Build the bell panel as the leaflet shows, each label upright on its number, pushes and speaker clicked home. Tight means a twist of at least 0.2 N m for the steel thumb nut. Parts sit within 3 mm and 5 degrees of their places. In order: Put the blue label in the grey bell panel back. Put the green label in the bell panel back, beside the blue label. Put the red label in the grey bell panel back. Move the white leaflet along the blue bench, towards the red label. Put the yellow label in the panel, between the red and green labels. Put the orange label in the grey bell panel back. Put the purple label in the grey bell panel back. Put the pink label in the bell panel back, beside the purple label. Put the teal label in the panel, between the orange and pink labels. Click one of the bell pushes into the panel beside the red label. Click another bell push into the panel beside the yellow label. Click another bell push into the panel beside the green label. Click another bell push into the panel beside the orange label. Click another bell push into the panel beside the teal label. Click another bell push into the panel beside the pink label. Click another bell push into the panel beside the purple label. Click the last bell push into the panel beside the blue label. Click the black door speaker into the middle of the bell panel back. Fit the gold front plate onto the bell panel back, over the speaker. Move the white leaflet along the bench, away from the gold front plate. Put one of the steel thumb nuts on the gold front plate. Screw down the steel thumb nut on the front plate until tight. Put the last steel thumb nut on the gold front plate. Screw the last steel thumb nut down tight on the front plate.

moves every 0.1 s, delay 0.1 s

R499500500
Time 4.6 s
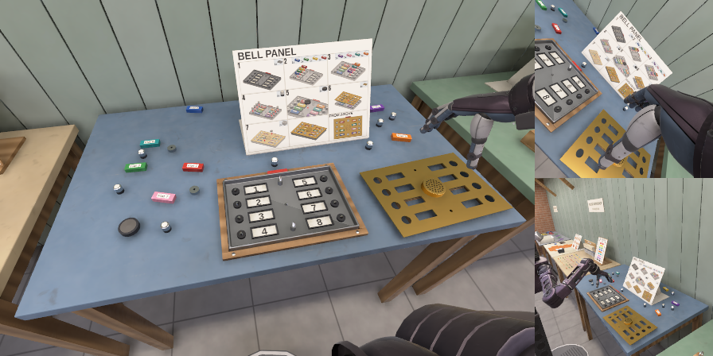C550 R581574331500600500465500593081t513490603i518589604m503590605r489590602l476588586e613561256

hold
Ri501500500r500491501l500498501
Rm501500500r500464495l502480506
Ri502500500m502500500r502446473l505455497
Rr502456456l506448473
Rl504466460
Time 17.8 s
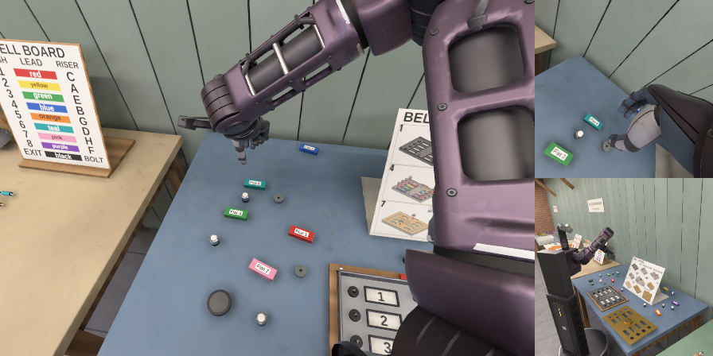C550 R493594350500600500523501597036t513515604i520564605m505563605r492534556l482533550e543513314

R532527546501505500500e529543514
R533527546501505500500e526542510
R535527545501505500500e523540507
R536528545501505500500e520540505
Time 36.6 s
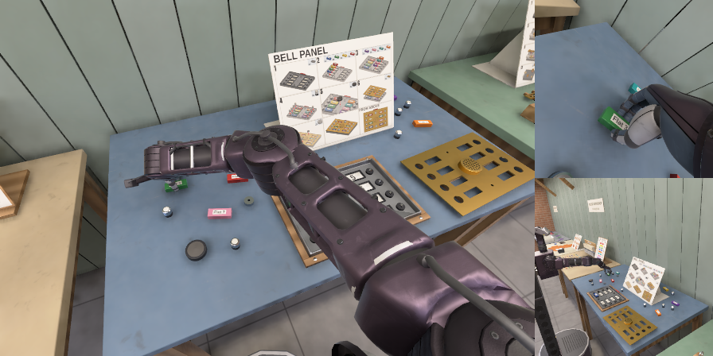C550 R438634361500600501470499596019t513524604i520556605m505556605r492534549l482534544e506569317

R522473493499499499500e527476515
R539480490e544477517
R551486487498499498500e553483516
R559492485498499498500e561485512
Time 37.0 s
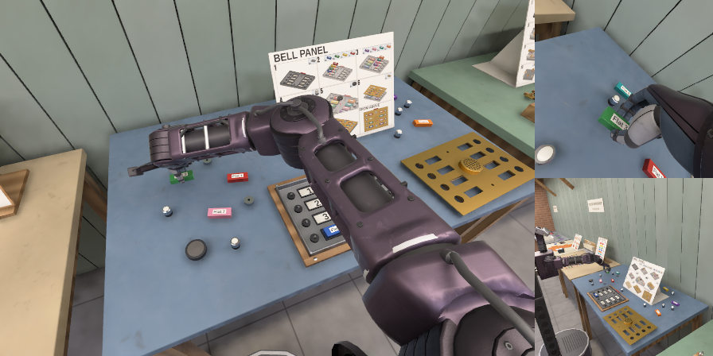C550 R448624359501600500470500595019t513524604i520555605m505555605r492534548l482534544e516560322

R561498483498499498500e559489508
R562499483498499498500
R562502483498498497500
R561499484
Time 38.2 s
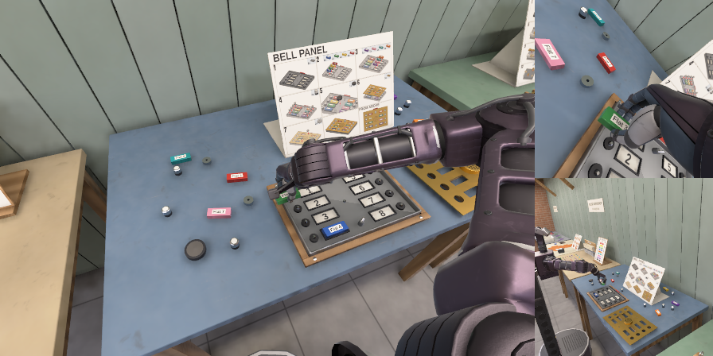C550 R517623341508600495465508593019t513524604i520555605m505556605r492534548l482534544e582553311

R555514485499499498500
R544519488499499498500
R530520491
R515513496499500499500
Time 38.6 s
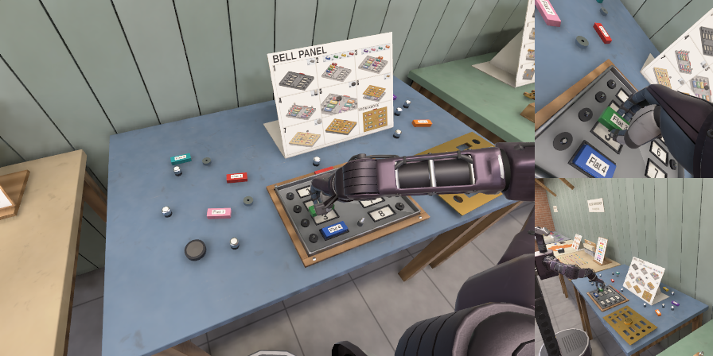C550 R537629336510599494464510593019t513524604i520555605m505556605r492534548l482534544e598554296

Rt500513497r500501499l500501499
hold
hold
hold
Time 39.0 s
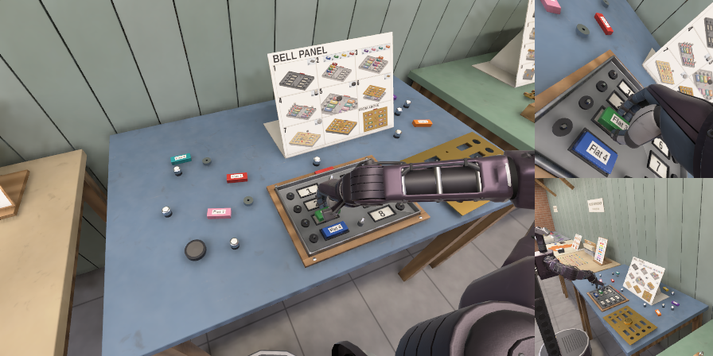C550 R539631335511599493464511593019t512523604i520555605m505556605r492535547l482535543e600555293

hold
R499500500
R499500501
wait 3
R498503500500501500500
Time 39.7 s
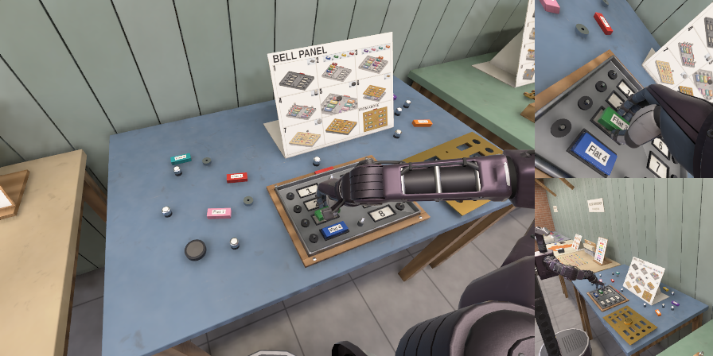C550 R539631336511599493464511593019t512523605i519555605m505556605r492535547l482535543e600555293

R498506500500503501500
R497508500
R497507500501501501500
R499506499505500506500
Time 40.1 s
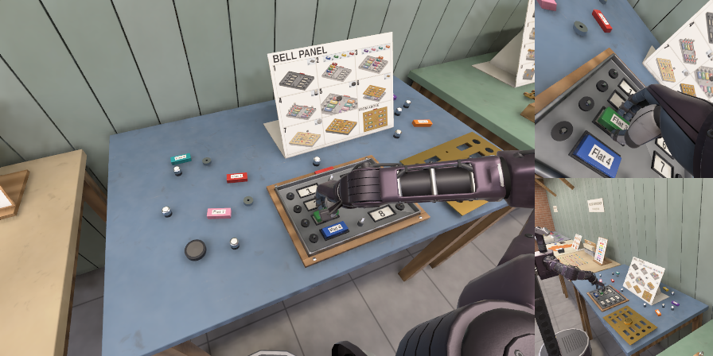C550 R538634336509599493466510594019t512523605i520555605m505555605r492535547l482535543e598556295

R502506497509501511500t502514496r499501500
R502504497508501510500
R501502498
hold
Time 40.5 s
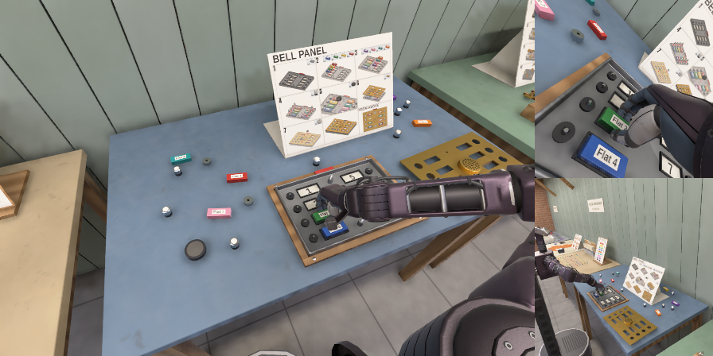C550 R539635336499600502466498594019t512523604i519555605m505555605r491536547l482535543e601558291

hold
Rt501507498i500497499m500497499
Rt500501500i500500501m500499500
Rt500498500i500502500m500502500
R499498499t500496500i500504500m500504500
R499486499t500496500i500504500m500505500
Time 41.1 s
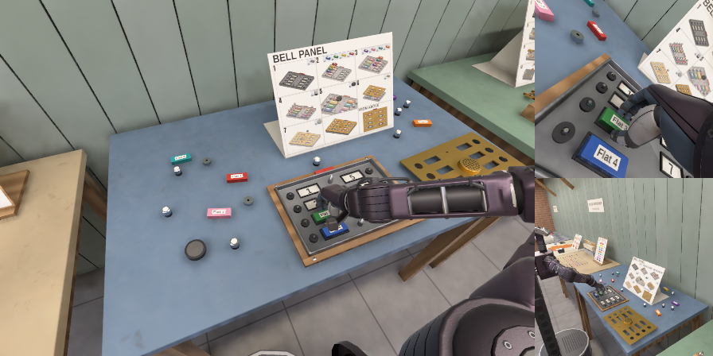C550 R539635336498600502466498594022t512522605i520556606m505556605r491536547l482535543e602558291

R498473501t500499500i500500499m500501500
R490469505t500495500i500504500m500504500r500499504l500499501
R479474511500502500500i500504500r500499503l500498504
R464485519499504499500r500499506l500499503
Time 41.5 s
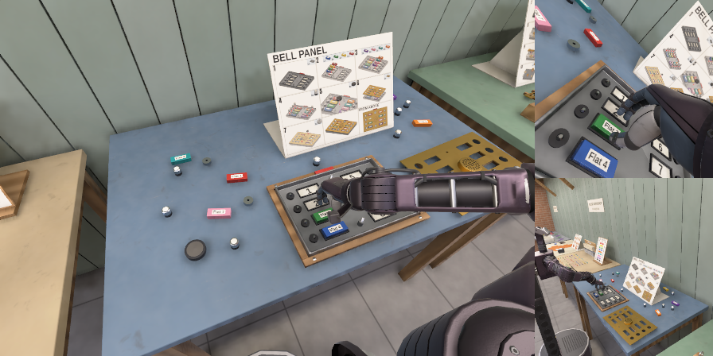C550 R538627336498600502467498594028t512519605i520559605m505560605r491535548l482535543e603556289

R453493526499505499500t501499500l500500504
R446497530500506499500m500501500r500499504l501500503
R445499530500506500500l501499503e448497547
R446499528500506500500l501499502
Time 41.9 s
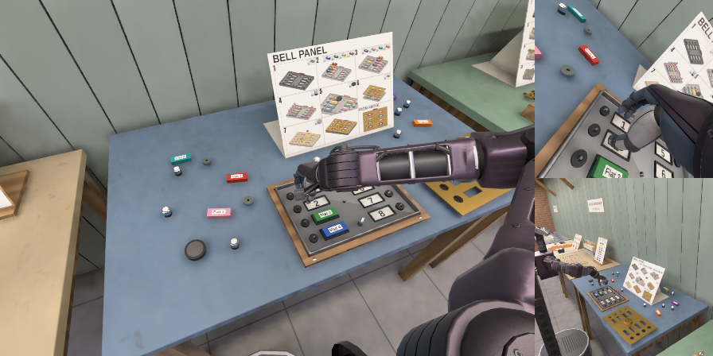C550 R522623345499600501472499596035t512515605i520563605m505563605r491534554l481534548e590555304

R446499528500506500500r500500501
R447499528500506500500l500500501
R447500529500506500500
R447503529500506500500e443504519
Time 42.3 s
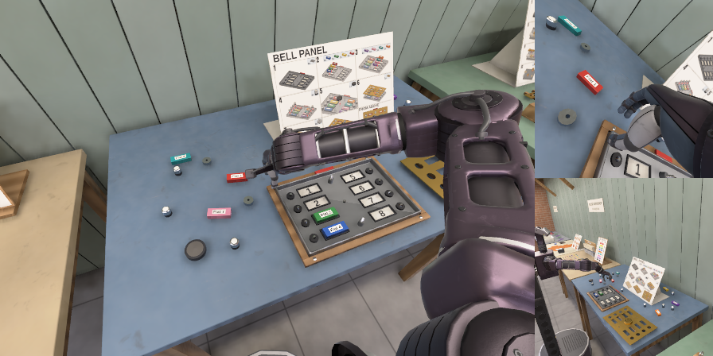C550 R502623356500600500480500598035t513515605i520563605m505564605r491534555l482533550e569555318

R450507527501505500500e441506515
R460512521501504500500
R472515514501503500500
R487511507
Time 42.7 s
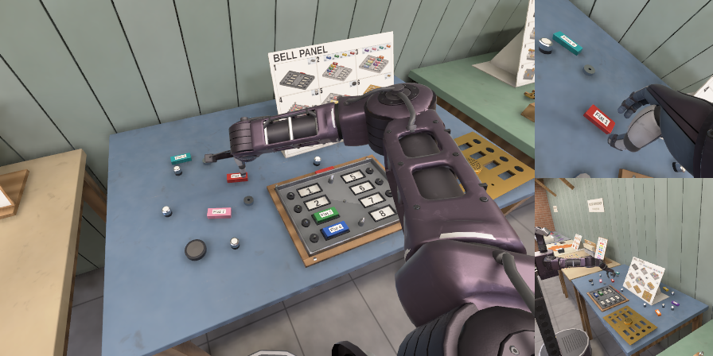C550 R484626367500600500487500599035t513515605i520563605m505564605r491534556l482533550e548557324

R495505502
hold
hold
hold
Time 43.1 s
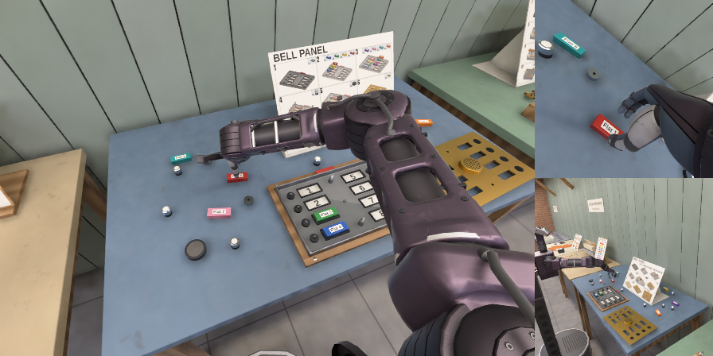C550 R480629369500600500488500599035t513515605i520563605m505564605r491534556l482533550e543559325

hold
hold
R501499499
hold
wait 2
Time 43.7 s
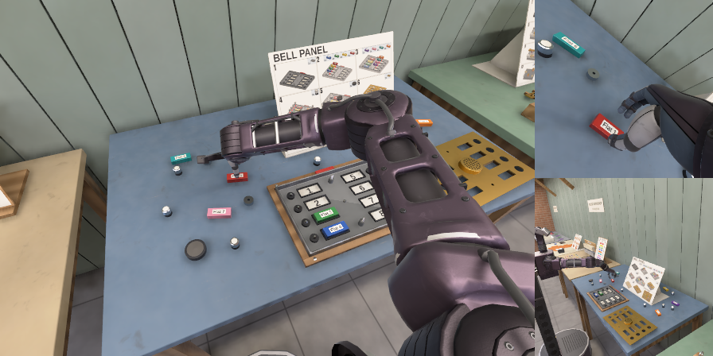C550 R481629369500600500488500599035t513515605i520563605m505564605r491534556l482533550e544559325

R499508498
R499516498t500505500i500495500m500495500
R499520498
R499517499t500505500i500495500
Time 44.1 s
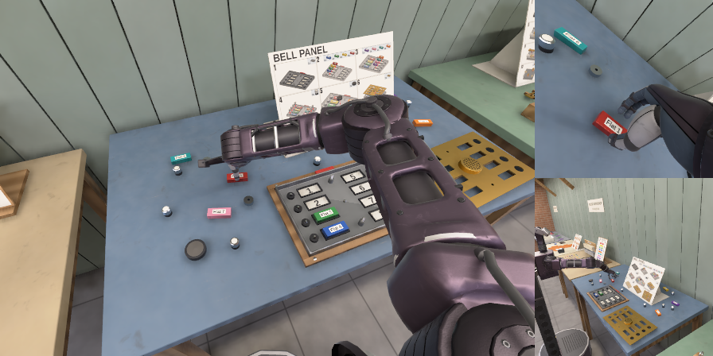C550 R481632369500600500488500599031t513517605i520561605m505561605r491534556l482533550e543561325

R500511498t500504500i500495500m500495500
Rt500504500i500495500
Rt500504500i500495500m500495500
Rt499500500i500500499m500495500
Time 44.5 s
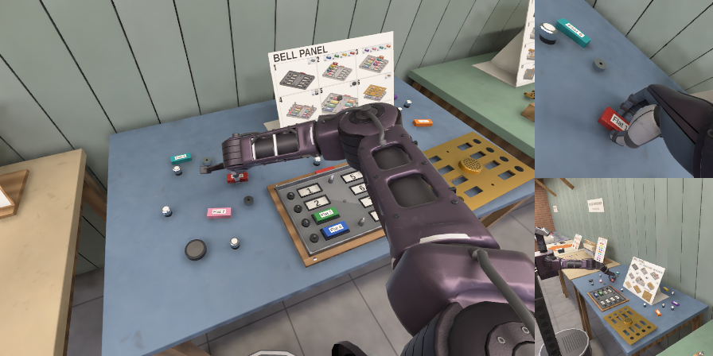C550 R481636369500600500488500599022t513521605i520556606m505556605r491534556l482533550e542564324

Rt500504499i500498499m500499499
Rt501511497i499495498m500497498r500500498l501500499
Rt501516495i499493498m500496497l501500498
Rm500494498r500500497
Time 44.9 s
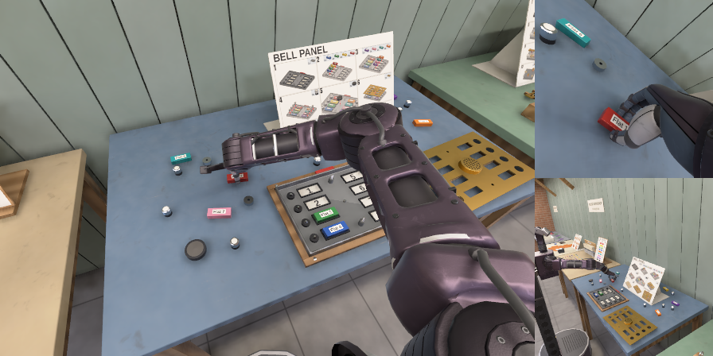C550 R481636369500600500488500599020t513522604i520555605m505555605r491534555l482533549e542564324

R499499499t501514496i499492498l501500498
Rr500500498l501500498
Rr500500498
R499499499r500500498l500500498
hold
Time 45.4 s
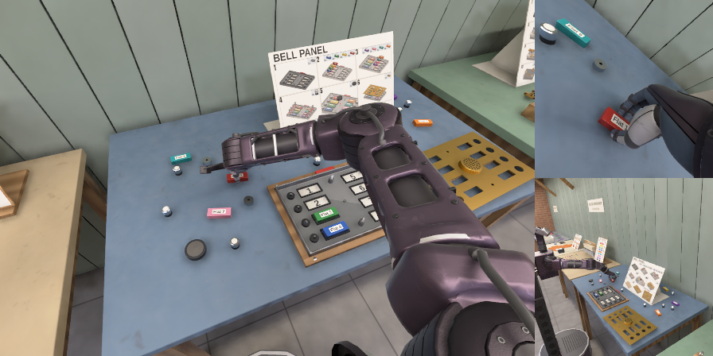C550 R481636369500600500488500599019t513523604i520555605m505556605r491534551l483533546e542564324

R499499499r500500498l500500498
hold
Rr500501498l500501498
hold
R499492499
R499479499
R505471498500500499500t502513497r500501499l500501499e508480502
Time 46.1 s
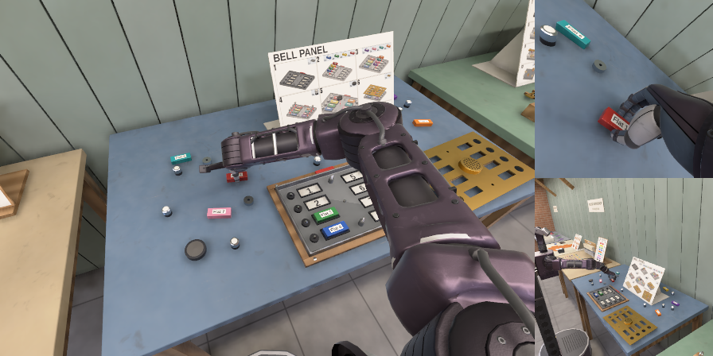C550 R480635369500600500488500599019t513523604i520555605m505555605r492534549l482534543e542564324

R514471495499499499500
R528477492498497498500
R541483489498495498500
R551489488497494498500r500501499
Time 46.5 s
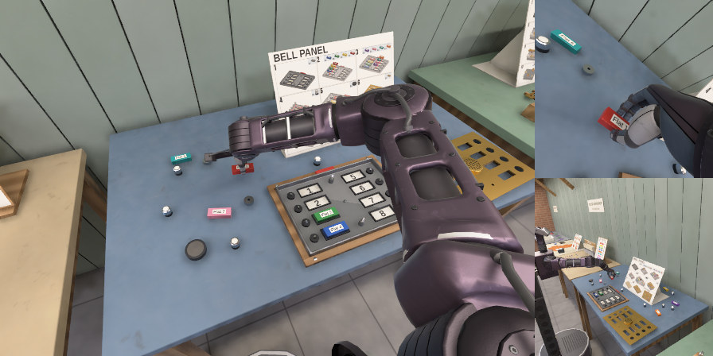C550 R487625367501600499486501599019t513523604i520555605m505555605r492535548l482535542e549557324

R555494486497493498500
R556498486497493497500e552491481
R555499486497493497500
R555503486497493497500
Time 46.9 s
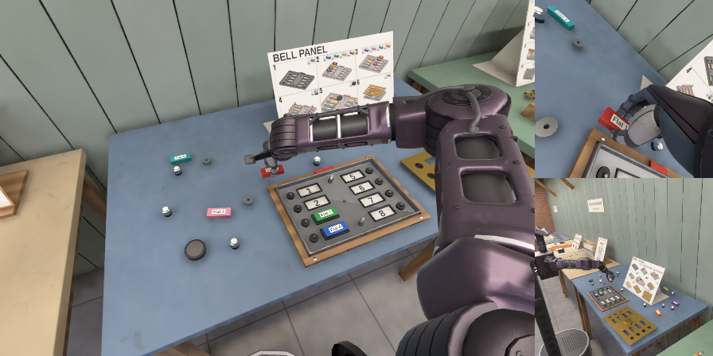C550 R508623362504600496477505597019t513523604i520555605m505555605r492536547l482535542e568554319

R553511486497493497500
R546518488498494497500
R534520491498496498500
R520515495499498498500
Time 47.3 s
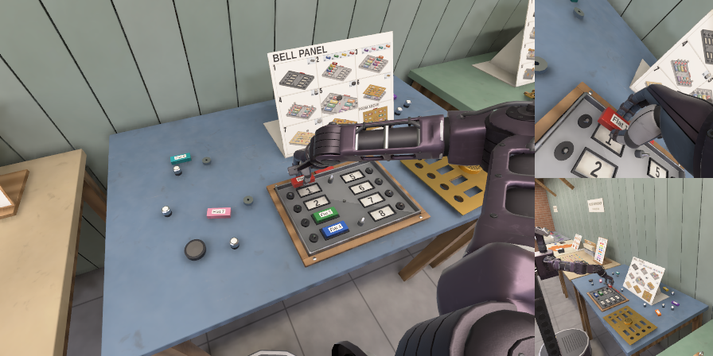C550 R527627357508599494469509595019t513523604i520555605m505555605r492536547l482535542e584554309

R508508497
hold
R499500499500500500500
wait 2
R499503501499499500500
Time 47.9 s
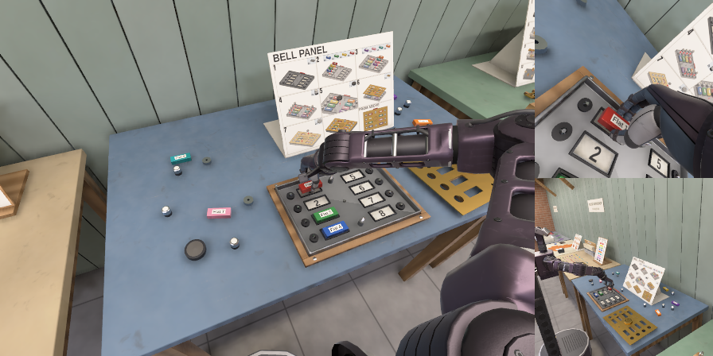C550 R531631356510599493468510594019t513523604i520555605m505555605r492536547l482535542e587555307

R499506501499498500500
R498507501
R498506500501499501500
R499506499505500507500
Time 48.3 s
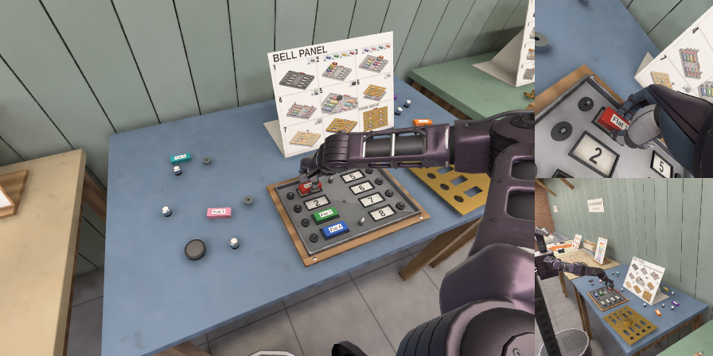C550 R531632357510599492466511594019t513523604i520555605m505555605r492536547l482535542e587556307

R501506497509501511500
R502504496507501510500
R501503497504500505500
hold
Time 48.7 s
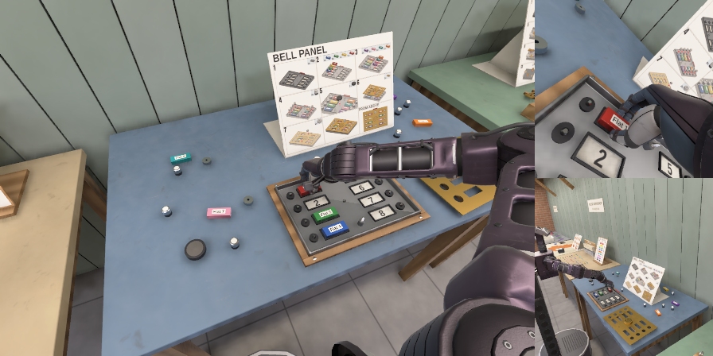C550 R531635357499600500466500594019t513522605i520554605m505555605r492536547l482535542e590558304

hold
hold
Rt501507498i500496499m500498499
R499499500t500499500i500499500m500499500
Rt500498500i500502500m500502500
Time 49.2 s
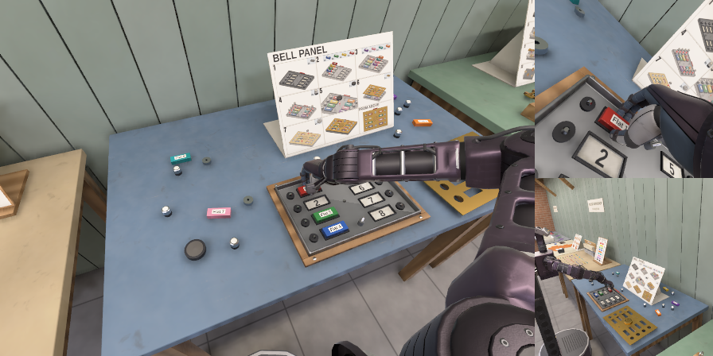C550 R531635357498600501466498594020t513522605i520554605m505555605r492536547l482535542e591559303

Rt500496500i500504500m500505500
Rt500496500i500505500m500506500
Rt500497500
Rm500505501
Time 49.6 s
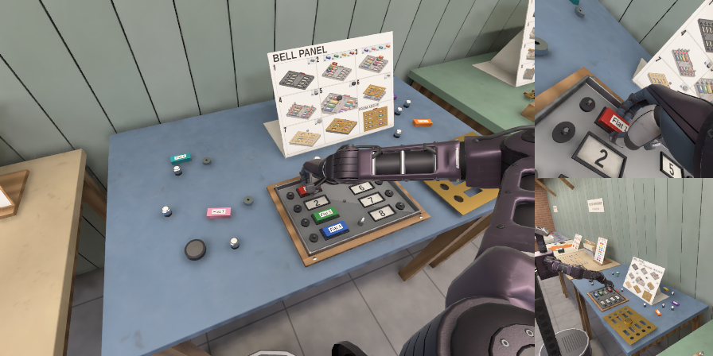C550 R531635357498600501466498594026t513518605i520558605m505556604r492536547l482535542e591559304

Rm500505501
hold
hold
R499493500m500504501
R499480500e505487497
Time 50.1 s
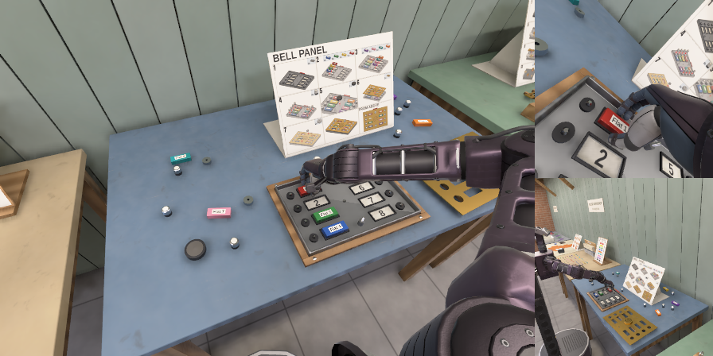C550 R531634357498600501466498594030t513517605i520560605m505559605r492536547l482535542e591559304

R501471495t500493500i500507500m500509500r500499504l501498502e509486492
R505471485t500494500i500508500m500506500r500499503l500499504
R512480472499499499500m500504500r500498506l500499503
R518488460r500500503l500500505
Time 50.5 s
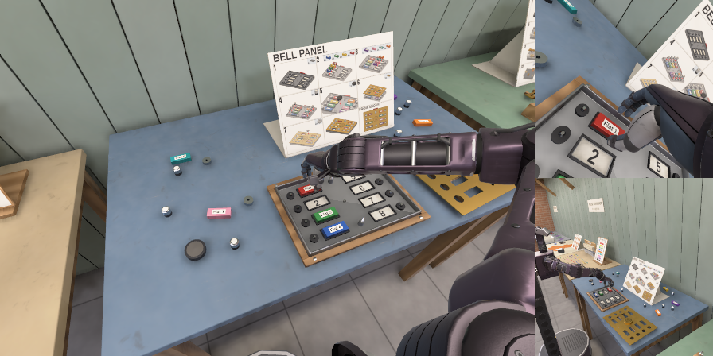C550 R532626355498600501466498594041t513512605i520565605m505568605r492535550l482533544e594555300

R519495458499499499500r500500503
R515498463499499499500r500500502
R509500475
R504500488r500500501l500500501
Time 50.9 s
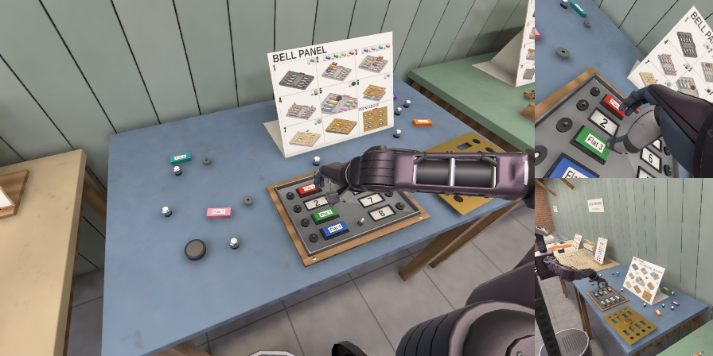C550 R538623341499600501465499594045t513511605i520568605m505568605r492535553l482533549e603555289

Rr500500501
R499500500
hold
hold
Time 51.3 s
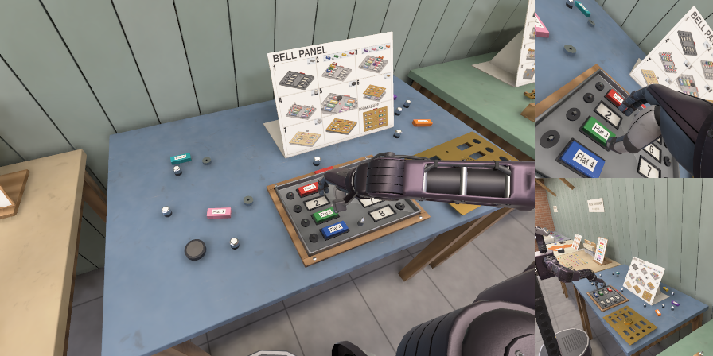C550 R540623337500600500465500594045t513511605i520568605m505568605r492534555l482533550e604555286

hold
R499500500
R499501500
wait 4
B506496500
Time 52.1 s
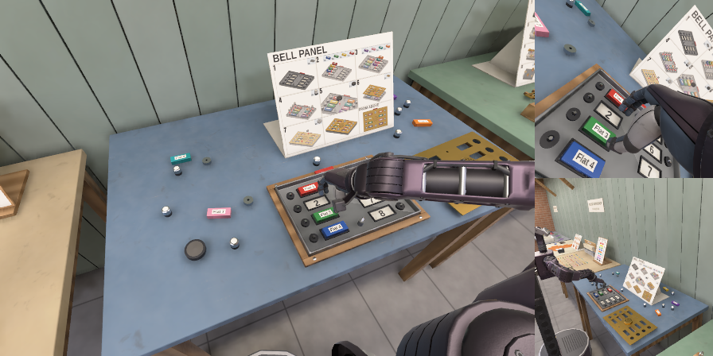C550 R540623338500600500464500593045t513511605i520568605m505568605r492534555l482533550e604555286

B517488500
B529479500
B539471499
R500502504 B546466499
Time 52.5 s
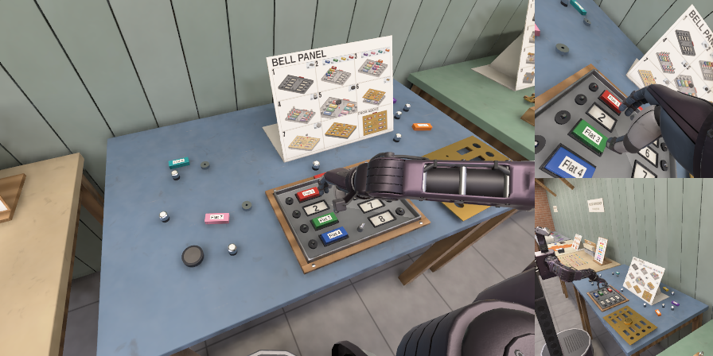C550 R540623338500600500465500593045t513511605i520568605m505568605r492534555l482533550e606556290

B551463499
B552462499
B550464499
B545468499
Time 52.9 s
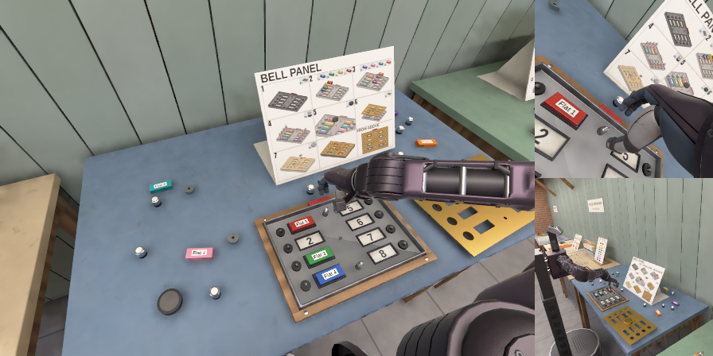C550 R540623338500600500465500594045t513511605i520568605m505568605r492534555l482533550e604555286

B536474500
B525482500
B513490500
hold
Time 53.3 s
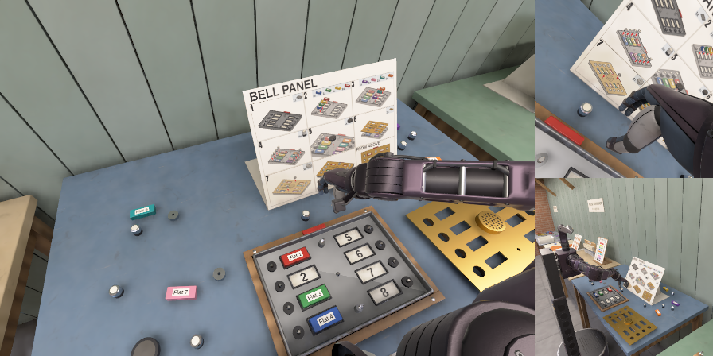C550 R539624337500600499464500593045t513511605i520568605m505568605r492534555l482533550e604555284

hold
hold
hold
hold
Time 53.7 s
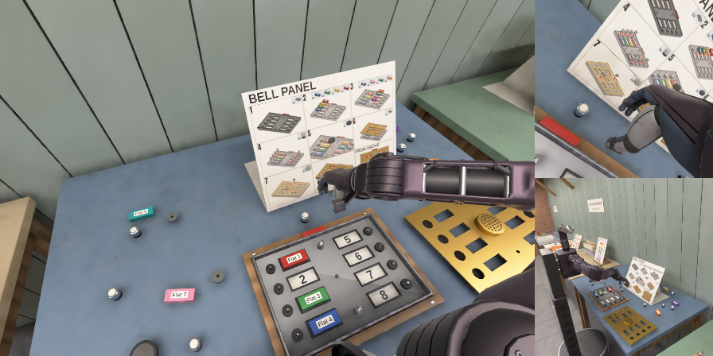C550 R540623338500600500465500593045t513511605i520568605m505568605r492534555l482533550e604555287

hold
hold
R508483498499500500500
R516465498499500499500
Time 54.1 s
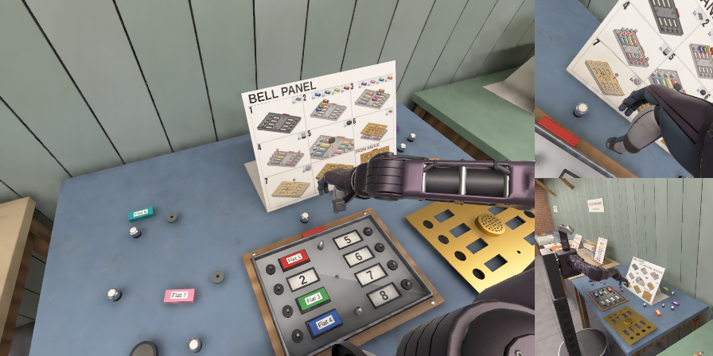C550 R540623338500600500465500593045t513511605i520568605m505568605r492534555l482533550e604555286

R517450504498500499500
R511446511
R504445519497499499500
R502446523
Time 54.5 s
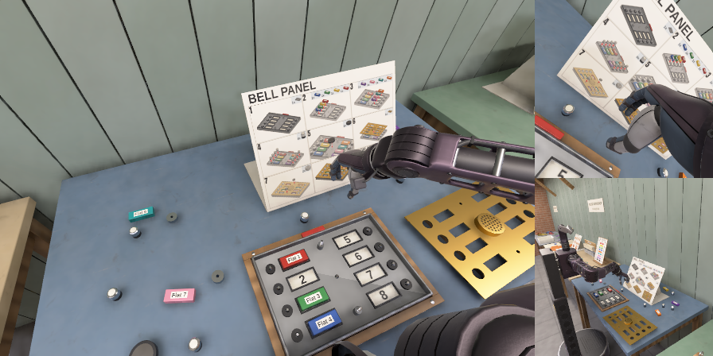C550 R545607339500600498464502593045t513511605i520568605m505568605r492534555l482533550e608554279

R500448526497500499500
R499449529498500499500
R496451533498500499500
R494453536498500498500
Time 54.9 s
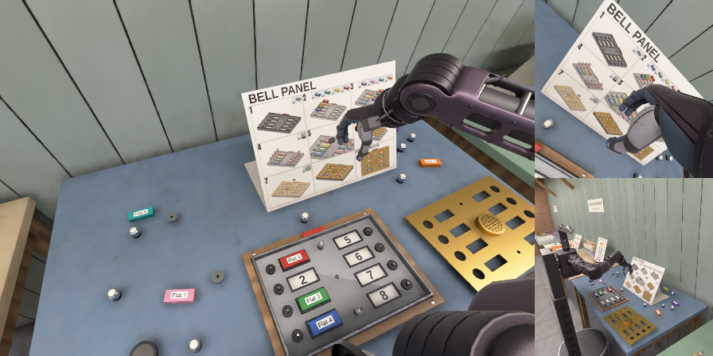C550 R546587349501600494464506593045t513511605i520568605m505568605r492534555l482533550e605550285

R493457539498500498500e475478532
R491461543498499499500e471475532
R489469547498499499500e466471532
R487476551e461470531
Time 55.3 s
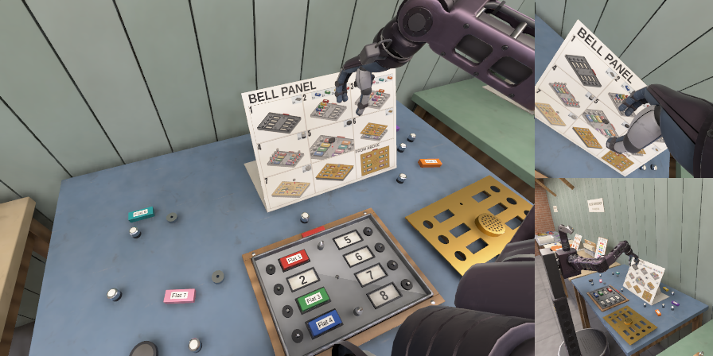C550 R544570363503600491463509593045t513511605i520568605m505568605r492534555l482533550e596542298

R485486554499500498500e454475533
R484496555e449484533
R482509555499501498500e442497534
R483516551e439505533
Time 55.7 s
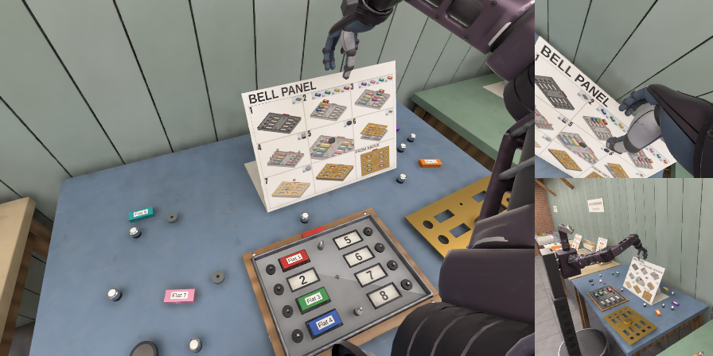C550 R539564383504599488463513592045t513511605i520568605m505568605r492534555l482533550e578533310

R488515533500500499500
hold
hold
hold
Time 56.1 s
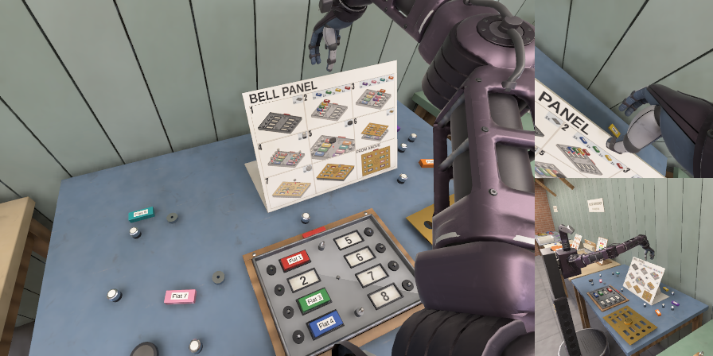C550 R535568397505599486463514592045t513511605i520568605m505568605r492534555l482533550e562534319

R500500499
hold
hold
hold
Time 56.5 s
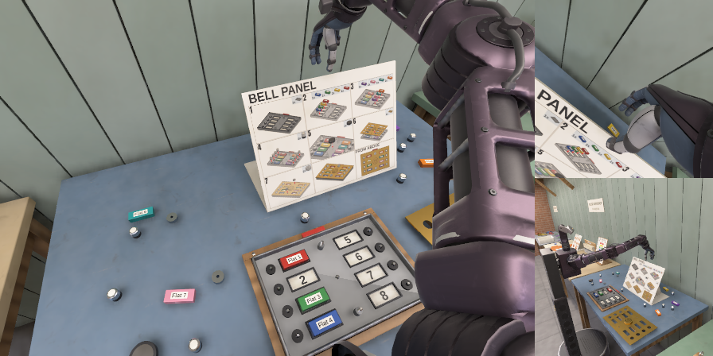C550 R535568397505599487463514592045t513511605i520568605m505568605r492534555l482533550e562534319

hold
hold
R500499497
hold
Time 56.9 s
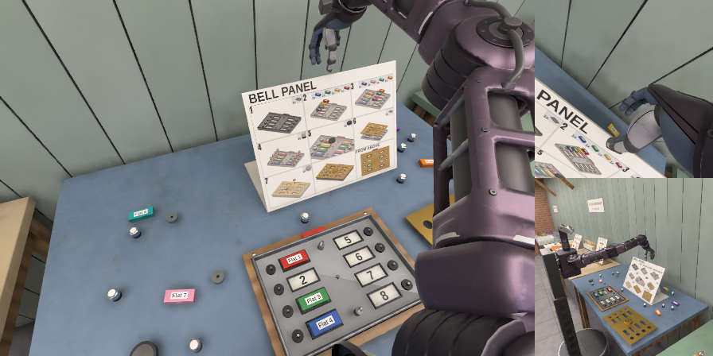C550 R535568397505599487463514592045t513511605i520568605m505568605r492534555l482533550e562534319

R500498497
hold
hold
hold
R502503496
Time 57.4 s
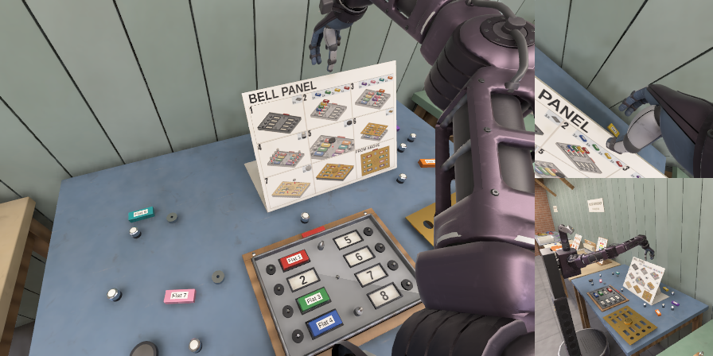C550 R535568397505599487463514592045t513511605i520568605m505568605r492534555l482533550e562534319

R504508492500501499500
R506514489
R505517488500500500500t500505500i500495500m500495500
R504520488
